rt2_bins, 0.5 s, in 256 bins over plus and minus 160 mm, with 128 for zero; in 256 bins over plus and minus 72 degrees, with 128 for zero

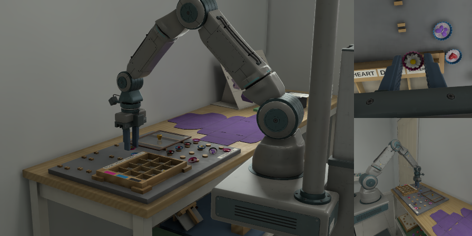R 579 -16 875, 0 0 -100, -12 -99 0, 31. Base. Camera -314 1274 1374, 47 -85 -25, -87 -48 0

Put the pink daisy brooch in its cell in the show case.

0 85 160 121 128 128 128 185 128 128 128
